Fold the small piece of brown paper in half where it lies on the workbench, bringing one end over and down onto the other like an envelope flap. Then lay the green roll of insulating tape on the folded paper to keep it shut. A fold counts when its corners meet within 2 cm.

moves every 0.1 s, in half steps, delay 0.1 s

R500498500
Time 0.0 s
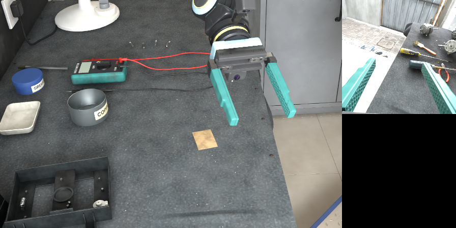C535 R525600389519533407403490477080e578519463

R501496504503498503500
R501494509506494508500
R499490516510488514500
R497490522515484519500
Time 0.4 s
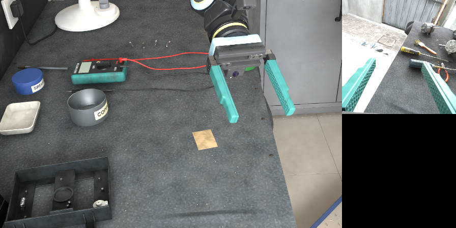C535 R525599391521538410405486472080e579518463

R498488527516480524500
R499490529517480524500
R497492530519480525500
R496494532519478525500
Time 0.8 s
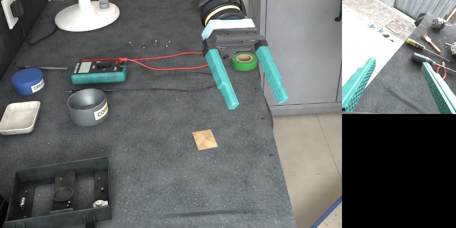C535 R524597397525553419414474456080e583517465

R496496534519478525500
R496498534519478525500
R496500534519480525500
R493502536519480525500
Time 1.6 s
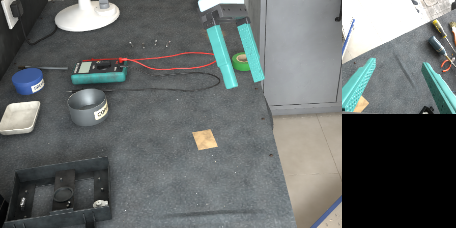C535 R521599412521581446445464424080e590515466

R492510539519480525500
R492512539519478525500
R490514539519478525500
R491514537519480525500
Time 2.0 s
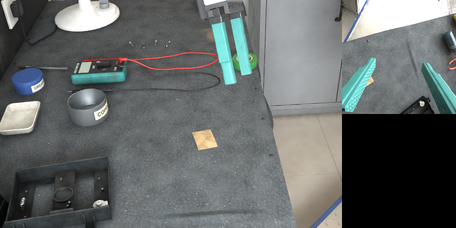C535 R519601420512591461465467412080e593514468

R491514537519480525500
R491516537519480527500
R491516537519480527500
R491516537519478525500
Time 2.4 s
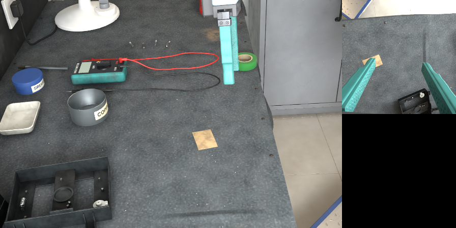C535 R517605428499597474485474405080e599513469

R489518534519478525500
R489520534519480525500
R489520534519480525500
R488520532519480527500
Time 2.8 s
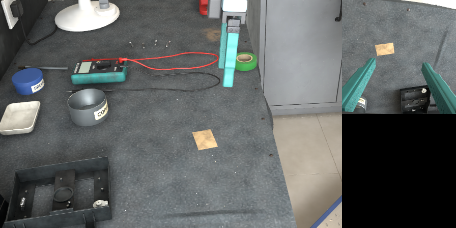C535 R514609436484598487504487401080e603512471

R489528528517482524500
R490540524515484519500
R489556515510488514500
R490574505
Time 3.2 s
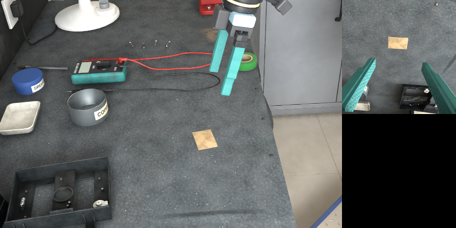C535 R512618441471595494517499402080e603512471

R492572500
R494552500
R497528501
hold
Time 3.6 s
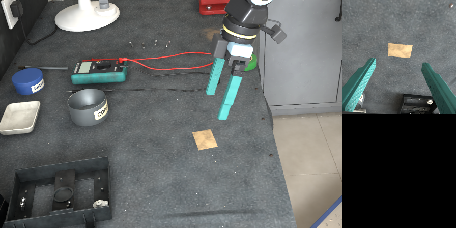C535 R510630441470595494518500402080e596513467

hold
hold
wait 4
R494510505502500494460
R487524508502500488460
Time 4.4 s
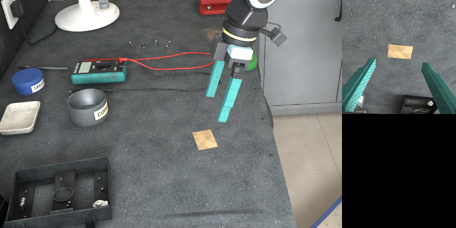C535 R510630441470595494518500402080e595513467

R477540512504500480460
R474548515504500474460
R474550515505502472461
R477546514503502476500
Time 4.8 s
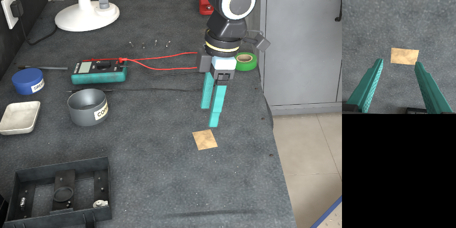C535 R505639443486599497517500402046e578519462

R486538510504500480500
R494528505503500484500
R499514502
R500504500501500498500
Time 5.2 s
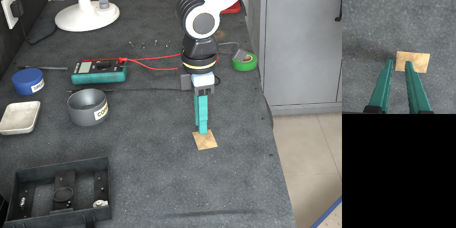C535 R503647445500600500517500401020e568523460

R500498500
hold
hold
R504502501
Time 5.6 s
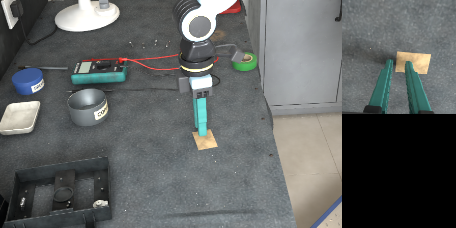C535 R503647445500600500517500401020e568523460

R506504502
R504506501
R502506501
R502506501
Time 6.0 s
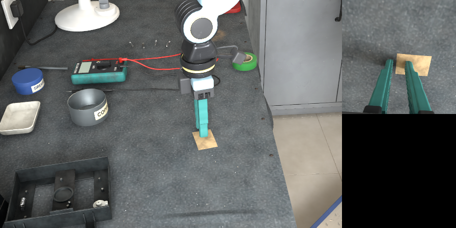C535 R503648445500600500517500401020e568524460

R500498500
hold
hold
R502500501
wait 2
R502500501
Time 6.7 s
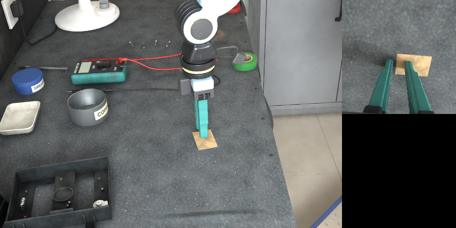C535 R503648445500600500517500401020e568524460

R502502501
hold
hold
R502502501500500500480
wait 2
R499504502
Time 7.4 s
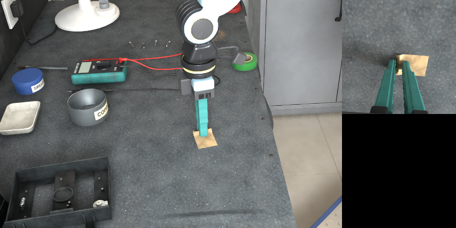C535 R503648445500600500517500401002e568523460

hold
hold
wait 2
R500486500508500500500
R501470498516500503500
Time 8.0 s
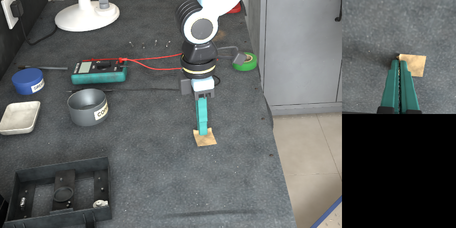C535 R504648445500600500517500401001e569523459

R502466494525500506500
R502474494534500506500
R500478492538500506500
R500480492540500506500
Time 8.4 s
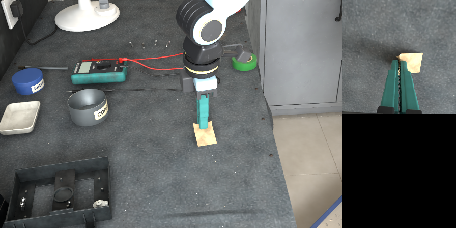C535 R504642444496598520517521404001e573523451

R501484490540500506500
R503488490538500506500
R503490490537500508500
R503490490537500508500e494526446
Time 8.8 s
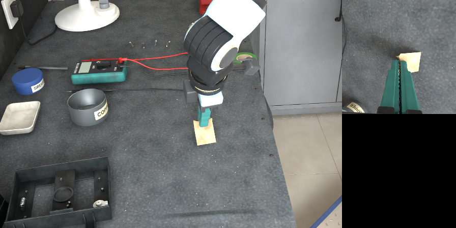C535 R504639442492588547515548413001e573527438

R503492490540500506500e482530457
R502496492540500506500e472534464
R502498494538500506500e467536466
R502500494538500506500e468540461
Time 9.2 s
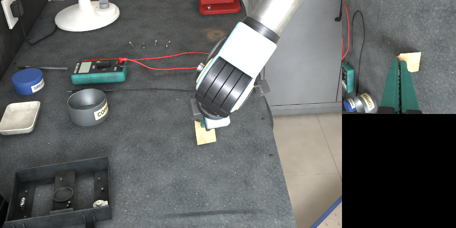C535 R504638440488571570512571430001e568534430

R502502494537500508500e469546459
R502502494536500507500
R501498498522500503500
R501498498508500500500
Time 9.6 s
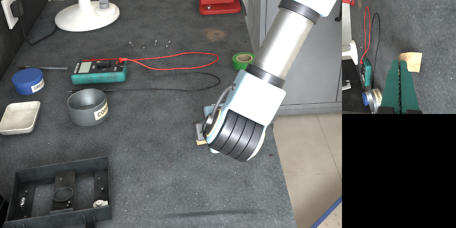C535 R505638438485550585509587451001e564542422

hold
hold
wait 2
R501500503
hold
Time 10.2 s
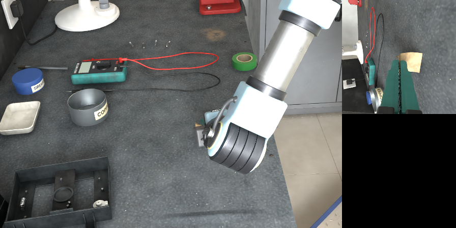C535 R505638438485549586508587452001e564543422

R501500503
hold
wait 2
R501500496510500503500e484512497
R503500490518500503500e474526490
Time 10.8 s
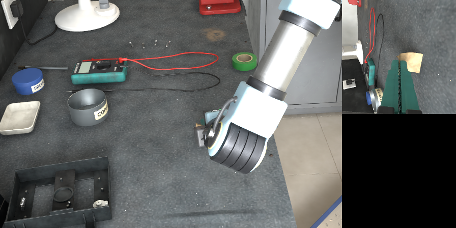C535 R505638438485546587508589454001e563543422

R502502488520500504500e479532481
R502504488516500503500
R503506490512500502500
R502506494
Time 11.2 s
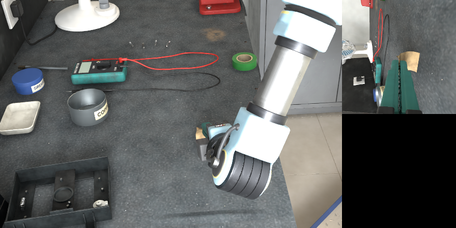C535 R505639436484535592506594465001e559549417

R501504498
hold
hold
hold
R502506501490500499500
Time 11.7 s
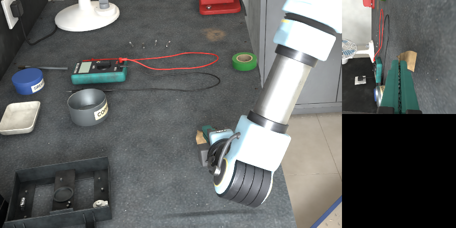C535 R505640435484535592506594466001e559550417

R500512500478500495500
R499514502470500495500
R499514502468500494500
R501512504466500494500
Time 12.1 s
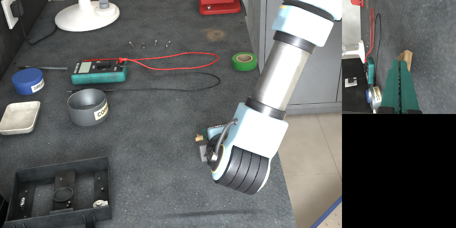C535 R505643435485550586508587451001e560544423

R501512504466500496500
R501510504464500495500
R499510502466500494500
R499504502478500495500
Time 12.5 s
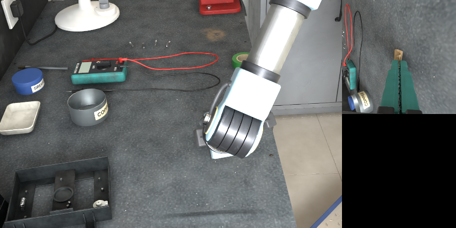C535 R505645436488570570512571431001e561536434

hold
hold
hold
R500496500500500500510
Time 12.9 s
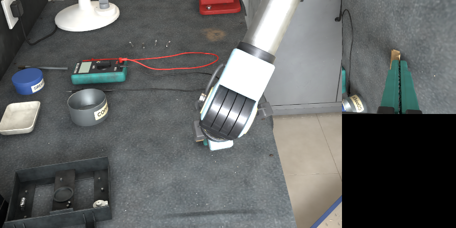C535 R505646436489574566513567427001e561535435

R501494498500500500508
hold
hold
hold
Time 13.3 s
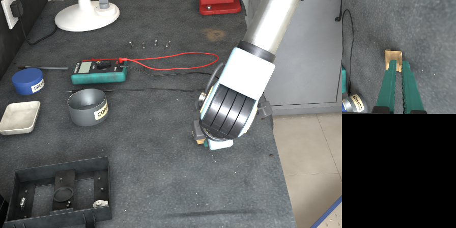C535 R505645436489574566513567427009e562535435

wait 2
R502486492497500501500
R503474484494500500500
R503470484484500497500
R502474494474500496500
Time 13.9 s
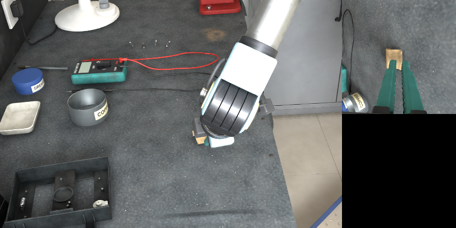C535 R505642433489577563513564424009e564533438

R502476501470500495500
R501478498470500495500
R501484498476500497500
R502488501484500497500
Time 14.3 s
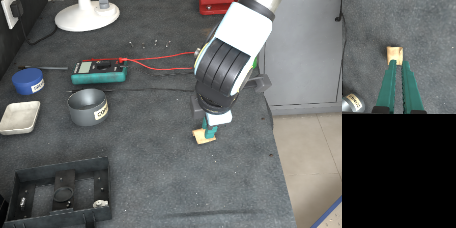C535 R506637433492588546515547413009e568526448

hold
hold
hold
R502502507487498496491
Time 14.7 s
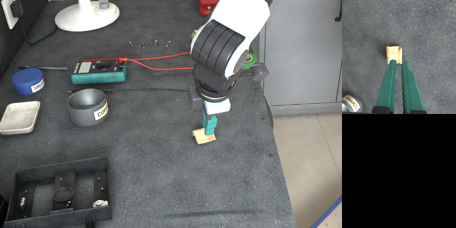C535 R506637433493591542516542411009e569526449

R504508514471494493500
R502510521464492493500
R498514518464492493500
R495516522467492492500
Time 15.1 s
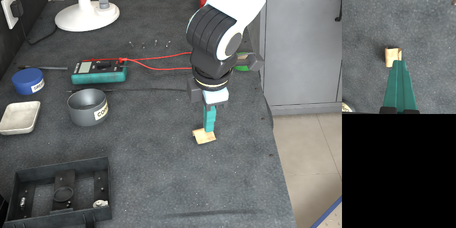C535 R506639435496597523521523405000e571522459

R495516522469492492500
R493516521474494496500
R494516519482496497500
R497514516
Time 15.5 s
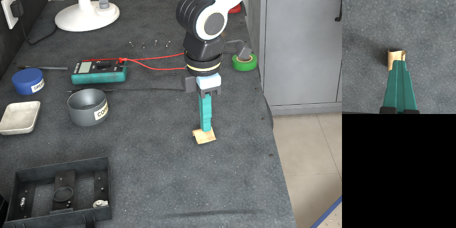C535 R505642440499600502527502404000e569522467

R498512512
R499508510
R496504511
R496502511
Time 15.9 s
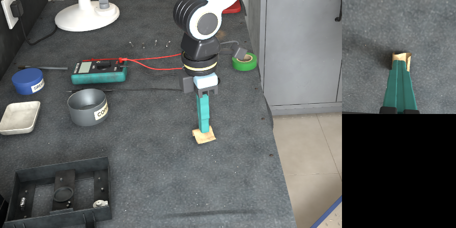C535 R504645442500600500527500404000e567523468

R496502511
R498502512
R498504512
R499504510
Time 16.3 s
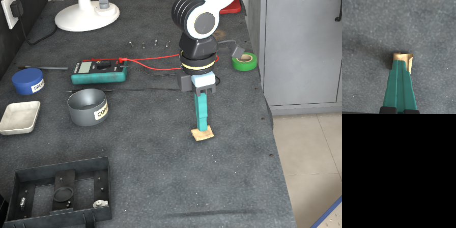C535 R503645445500600500527500404000e567523469

R499506510
R499506510
R498508508
R498510506
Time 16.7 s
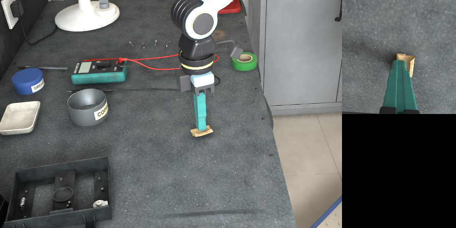C535 R503647446500600500527500404000e566523470

R499510502
R501506503
hold
R500502500
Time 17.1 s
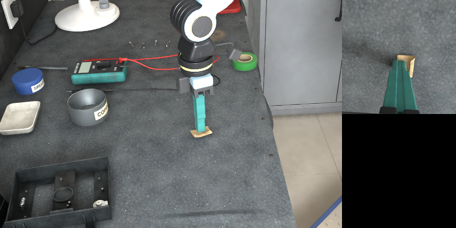C535 R502648447500600500527500404000e565524470

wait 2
R502498501
R502494501
R500490500
R500486500
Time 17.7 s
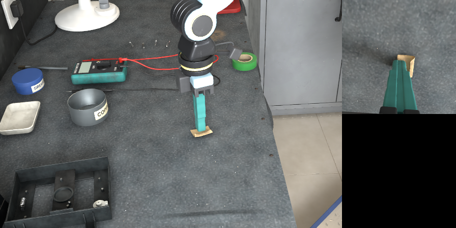C535 R503647447500600500527500404000e566524470

R500480500
R502476501499500502500
R501468503498500508500
R499464504496500513500
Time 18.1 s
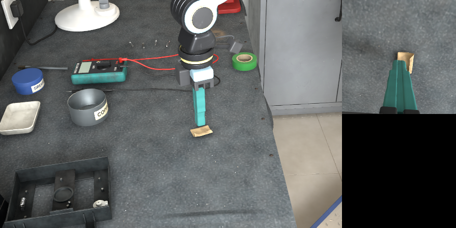C535 R503642447498600500527500404000e570522471

R499476502497500510500
hold
hold
R501498503
R503498505499500502540
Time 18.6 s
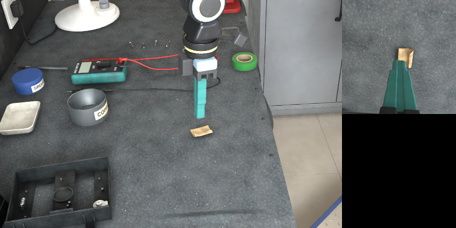C535 R502640448494600498527500404000e573520471

R511496518499500502540
R520496536499500504540
R530494558498500506540
R541492576498500508540
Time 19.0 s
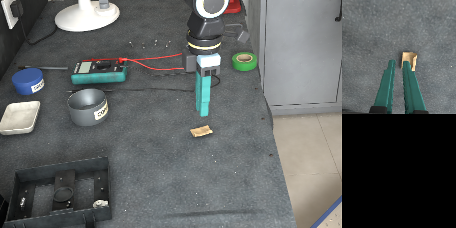C535 R505639453491600498527500404021e579517474

R546490586498500508540
R548490588498500508540
R549490591497500510536
R551490591497500510500
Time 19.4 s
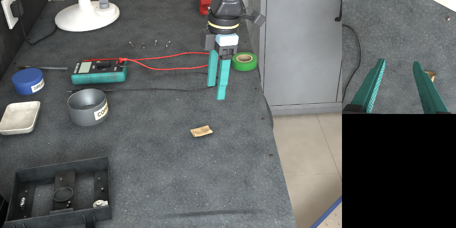C535 R515637471485599495527500404057e593514478

R551490591500500508500
R549492591500500508500
R549492591498500508500
R549490591498500508500
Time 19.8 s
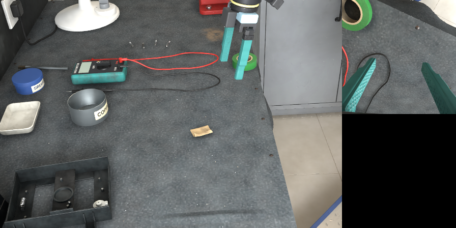C535 R526636491478597494527500404080e604512478

R545490583500500508500
R539492571500500506500
R529496553501500504500
R518498535499500502500
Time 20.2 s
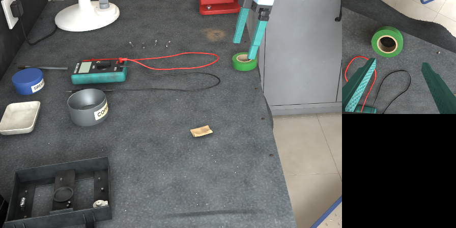C535 R534634508473596492527500404080e608511479

R509498518499500502500
hold
hold
hold
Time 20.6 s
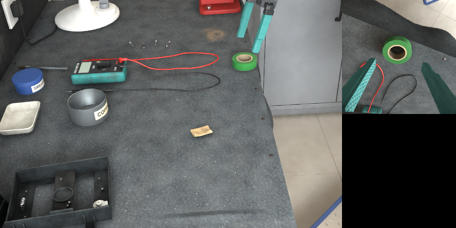C535 R536634511472596492527500404080e608511479

hold
hold
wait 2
R503516505
R505534510
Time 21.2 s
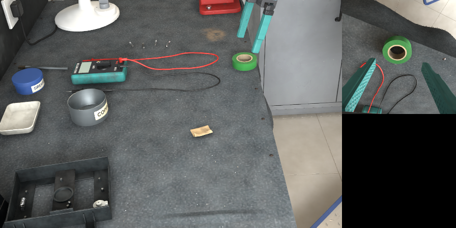C535 R536634511472596492527500404080e607512479

R500546508
R491548501
R490542499
R494530498
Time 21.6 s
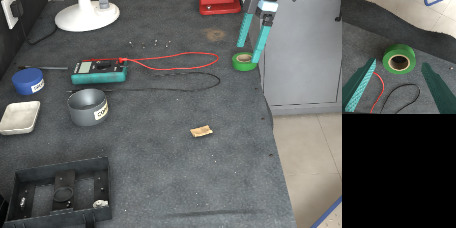C535 R535644512472596492527500404080e598513485

R498516499
hold
hold
hold
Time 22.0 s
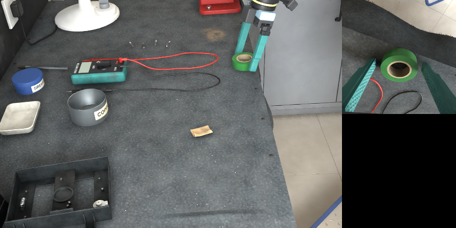C535 R535647512472596492527500404080e596513486

R500498500500500500476
hold
hold
hold
hold
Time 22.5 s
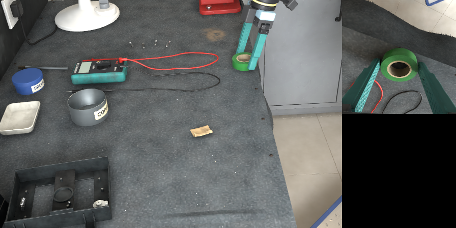C535 R535647512472596492527500404061e596513486

hold
R500500500500500500493
R500500500500500500504
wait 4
R500478500
R497458495
R484454470
